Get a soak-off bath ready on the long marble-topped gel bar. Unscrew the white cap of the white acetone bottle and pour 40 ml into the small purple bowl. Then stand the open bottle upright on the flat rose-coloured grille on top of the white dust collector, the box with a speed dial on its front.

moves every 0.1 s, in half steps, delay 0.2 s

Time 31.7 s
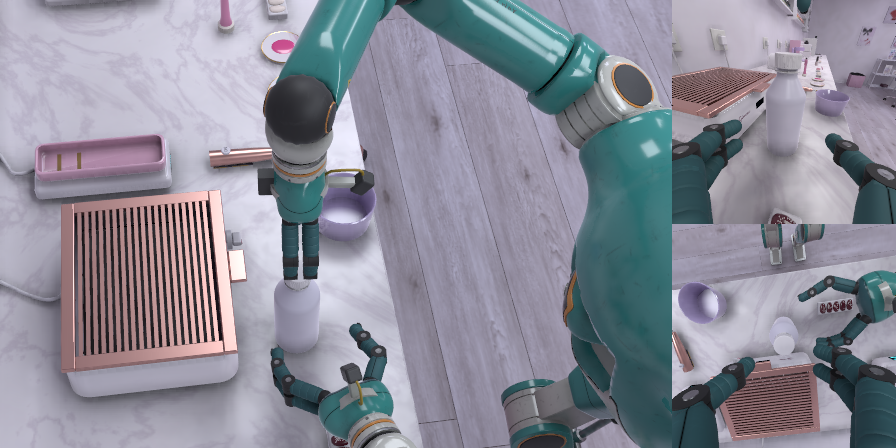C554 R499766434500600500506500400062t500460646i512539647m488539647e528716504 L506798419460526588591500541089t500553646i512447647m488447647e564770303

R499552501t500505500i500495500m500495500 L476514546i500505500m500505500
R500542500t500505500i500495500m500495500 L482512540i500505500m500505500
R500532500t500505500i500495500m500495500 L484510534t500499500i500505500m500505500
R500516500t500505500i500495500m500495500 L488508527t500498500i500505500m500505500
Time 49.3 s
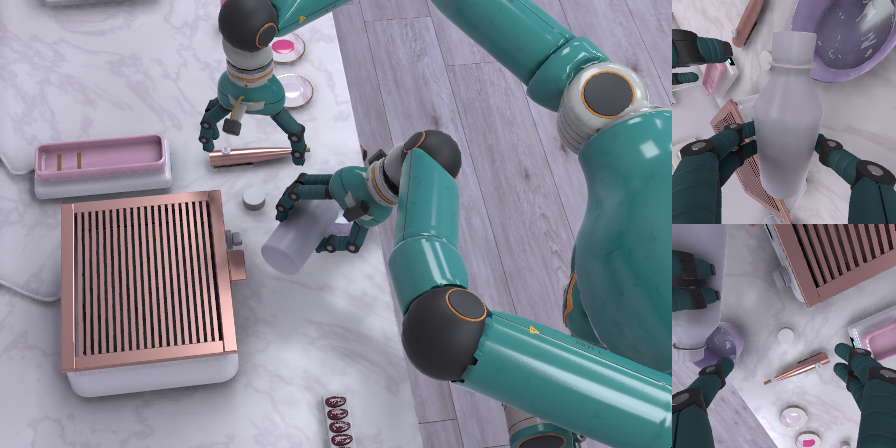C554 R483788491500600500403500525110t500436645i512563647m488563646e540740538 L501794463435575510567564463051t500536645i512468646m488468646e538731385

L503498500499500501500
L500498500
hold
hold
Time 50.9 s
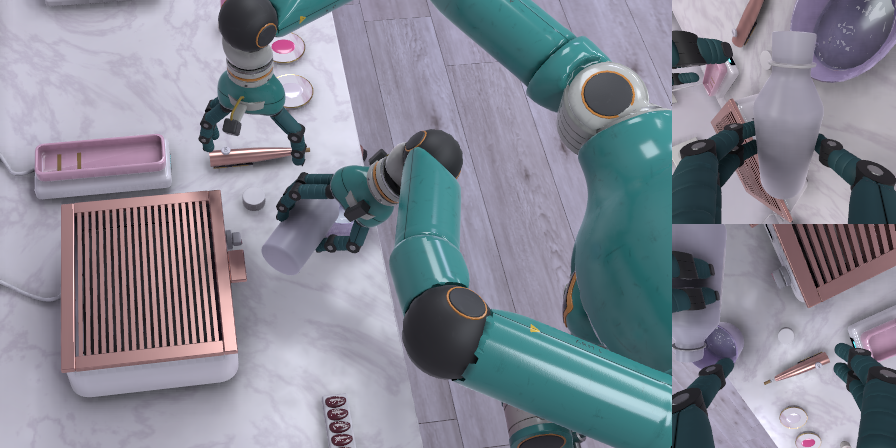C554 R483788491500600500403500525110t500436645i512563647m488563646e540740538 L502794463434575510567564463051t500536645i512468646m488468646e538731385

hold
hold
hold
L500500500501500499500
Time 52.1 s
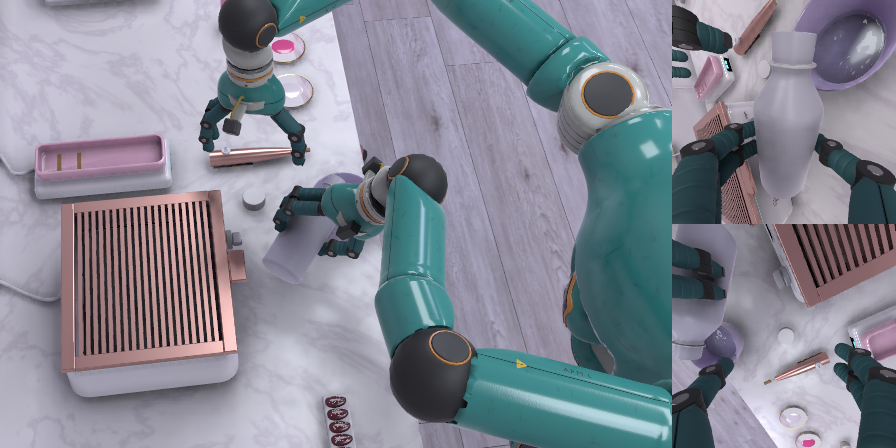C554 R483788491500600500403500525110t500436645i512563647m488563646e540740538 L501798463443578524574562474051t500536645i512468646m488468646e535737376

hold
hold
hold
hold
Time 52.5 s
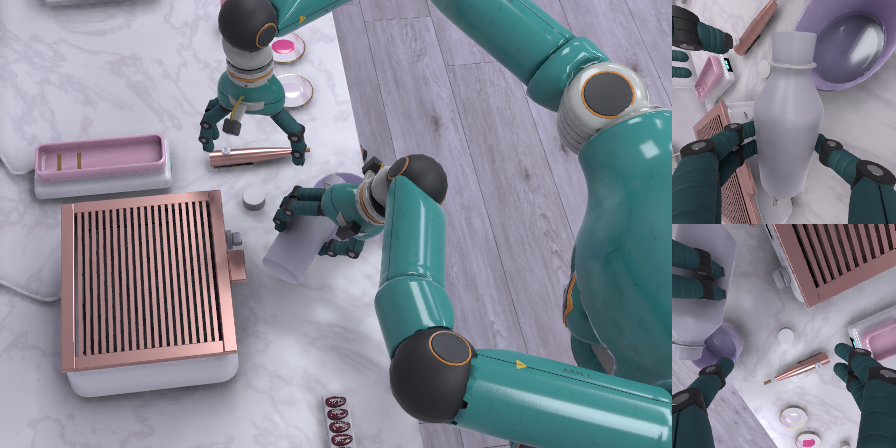C554 R483788491500600500403500525110t500436645i512563647m488563646e540740538 L501798463443578524574562474051t500536645i512468646m488468646e535737376

hold
hold
hold
hold
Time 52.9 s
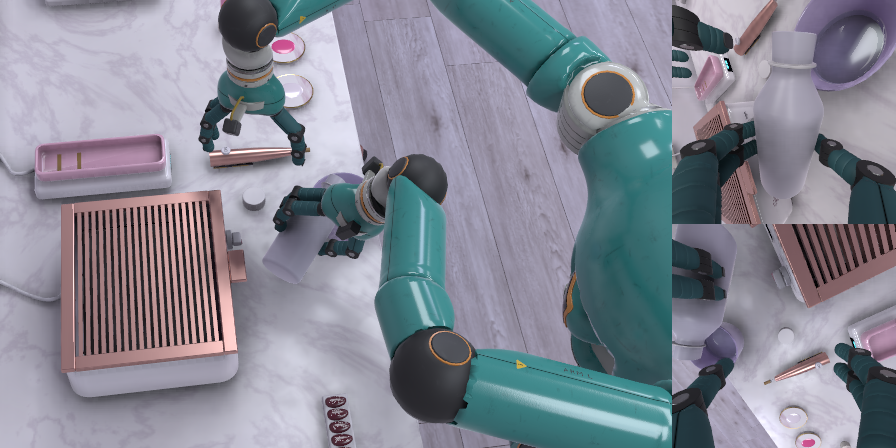C554 R483788491500600500403500525110t500436645i512563647m488563646e540740538 L501798463443578524574562474051t500536645i512468646m488468646e535737376

hold
hold
hold
hold
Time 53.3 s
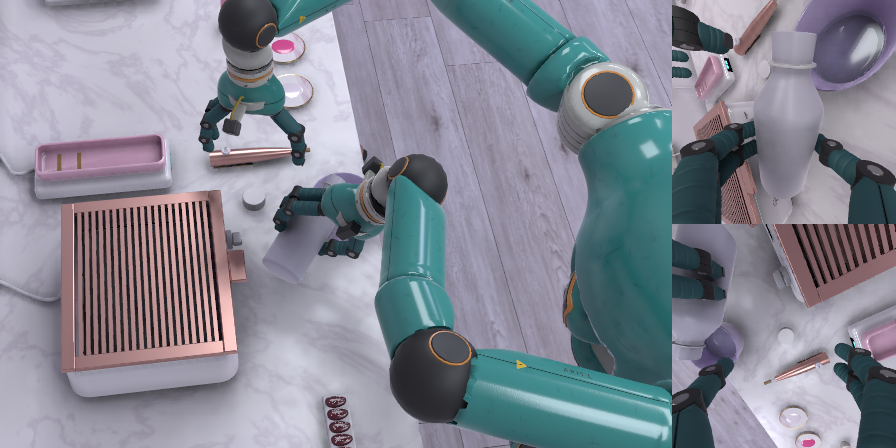C554 R483788491500600500403500525110t500436645i512563647m488563646e540740538 L501798463443578524574562474051t500536645i512468646m488468646e535737376

hold
hold
R500478500 L500502500508500494500
R500456500e501480496 L500502500519500488500
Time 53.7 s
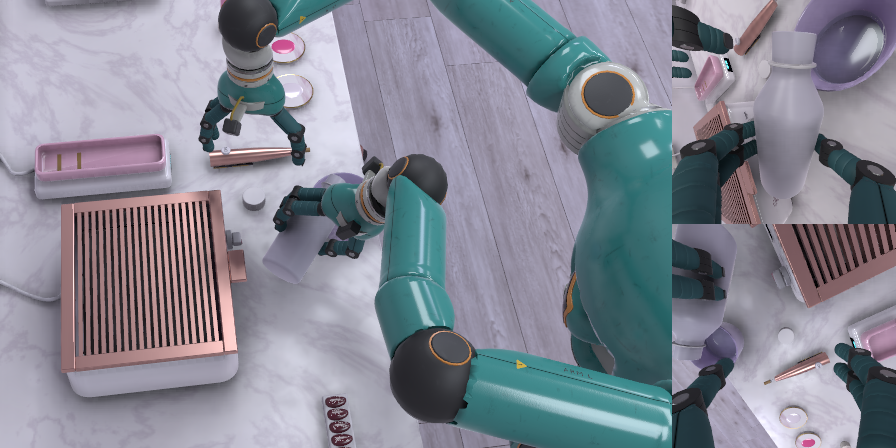C554 R483788491500600500403500525110t500436645i512563647m488563646e540740538 L501798463443578524574562474051t500536645i512468646m488468646e535737376

R500446500 L496492496526496486500
R500448500 L494480495531492488500
R500458500 L491470495532490489500
R500464500 L488464492534490490500
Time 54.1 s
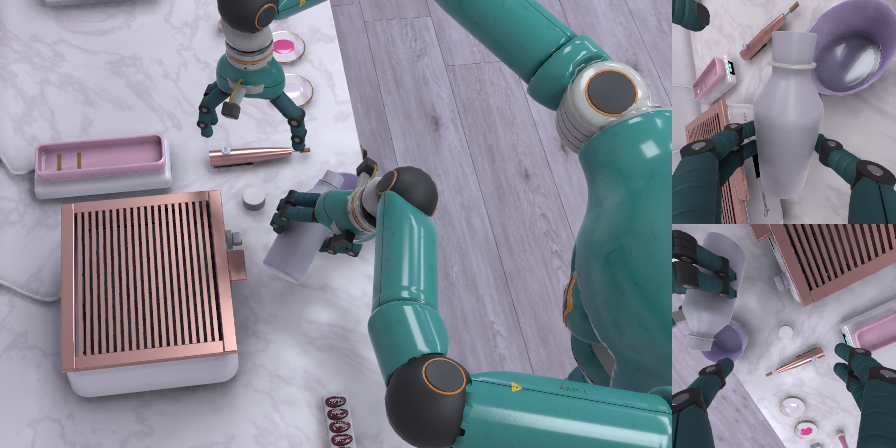C554 R483778491500600500403500525110t500436645i512563647m488563646e540736537 L501796463449578537580559488051t500536645i512468646m488468646e534740367

R500480500 L488464492534488490500
L488464492532488489500
L487462493532488489500
L487462493534488490500
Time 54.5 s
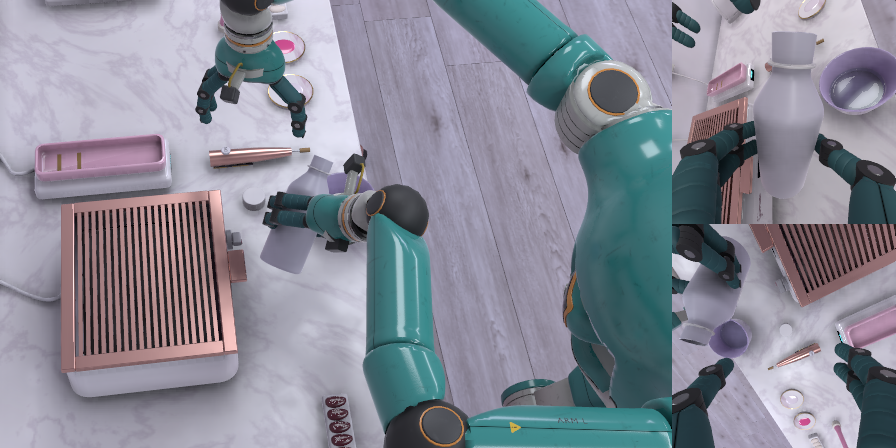C554 R483773491500600500403500525110t500436645i512563647m488563646e539735536 L499788461451571551585552509051t500536645i512468646m488468646e534744357

L490464493534488490500
L488466492532488489500
L484466491531488490500
L478468488532488492500
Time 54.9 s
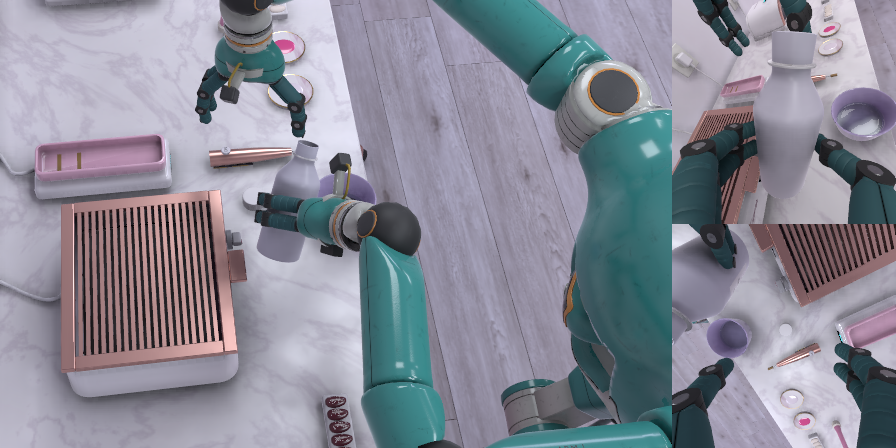C554 R483773491500600500403500525110t500436645i512563647m488563646e539735536 L496780460451560563587541528051t500536645i512468646m488468646e534749349

L455476477534488490500
L431486466532488489500e511532461
L414492455532486489500e510530469
L411494455532488489500e509530476
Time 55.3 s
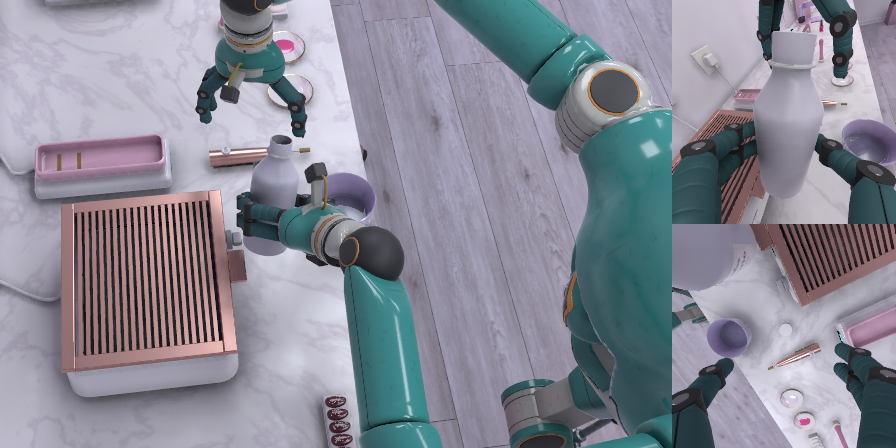C554 R483773491500600500403500525110t500436645i512563647m488563646e539735536 L486774455449548571586525545051t500536645i512468646m488468646e536756342

L411496455531488490500e509526478
L414494458529488492500
L422502460522492494500
L431506466517494497500
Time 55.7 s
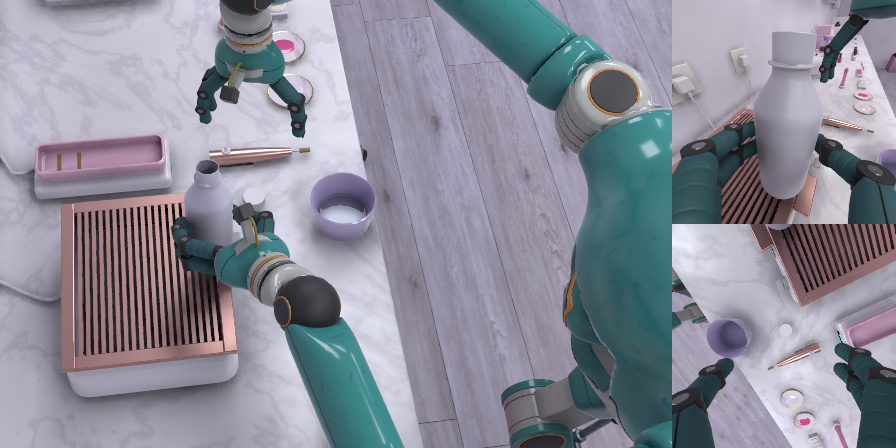C554 R483773491500600500403500525110t500436645i512563647m488563646e539735536 L467773446445535576583507556051t500536645i512468646m488468646e538761338

L445514474513494498500
L461522480507496498500
L480524489
L493524496503500500500
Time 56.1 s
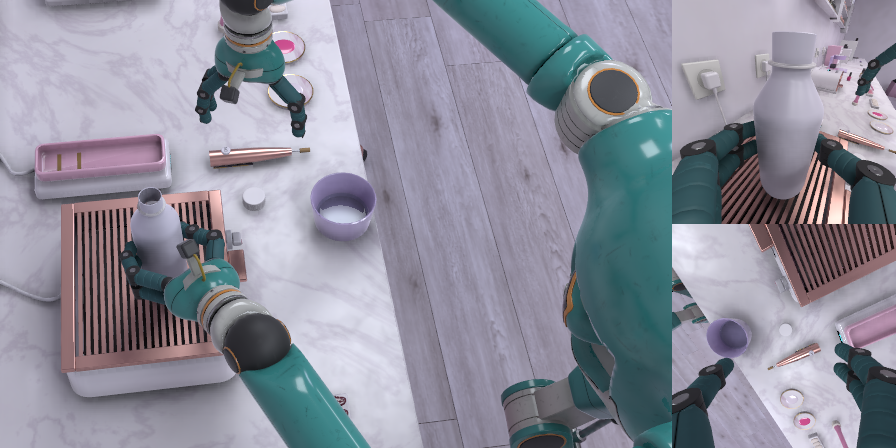C554 R483773491500600500403500525110t500436645i512563647m488563646e539735536 L454776440443528577581499559051t500536645i512468646m488468646e538764339

L497514500
L499504499
hold
hold
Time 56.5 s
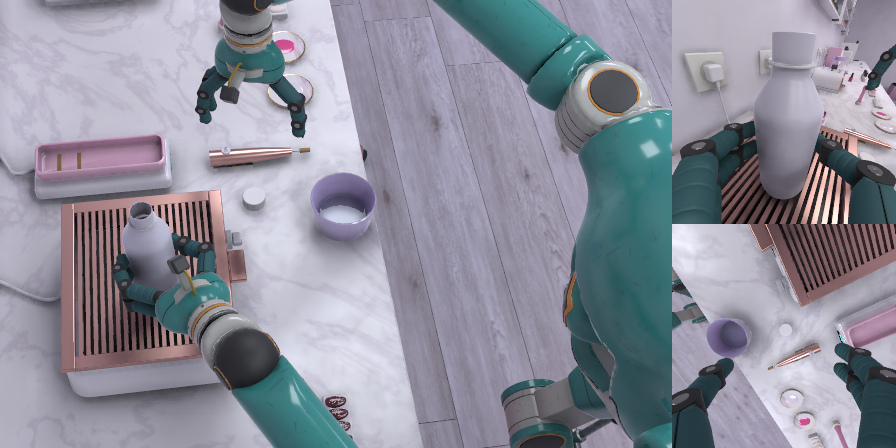C554 R483773491500600500403500525110t500436645i512563647m488563646e539735536 L453779439443527578581498559051t500536645i512468646m488468646e538767340

hold
L500504500
L500510500
L501512501
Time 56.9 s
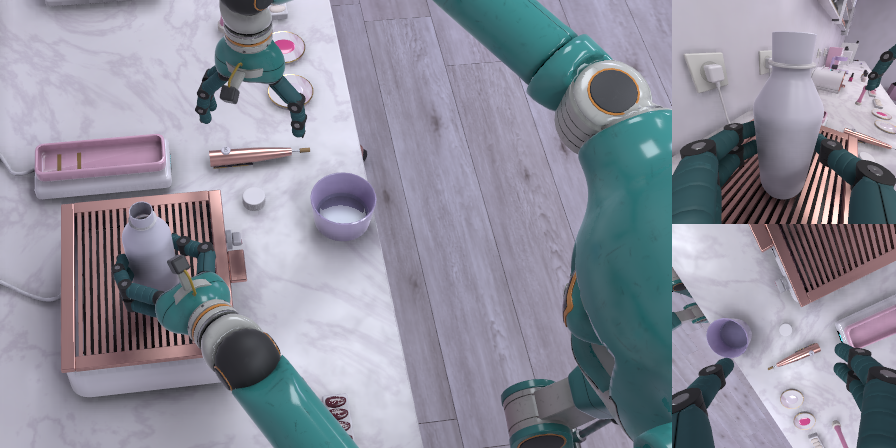C554 R483773491500600500403500525110t500436645i512563647m488563646e539735536 L453779439443527578580498559051t500536645i512468646m488468646e538767340

L500500500
hold
hold
hold
